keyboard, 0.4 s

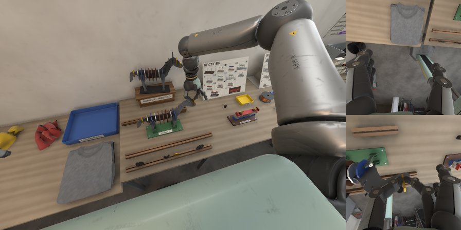R 120 513 499, 16 98 -9, 95 -13 28, 0, tips 0 -9 144, 23 78 145, 0 7 146, -23 78 145. L -506 294 76, 0 100 0, 96 0 28, 126, tips 0 76 145, 23 -74 147, 0 -74 147, -23 -74 147. Base. Head -16 53. Camera 754, 0 80 60, 100 0 0

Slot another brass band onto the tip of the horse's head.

R> d1 f11
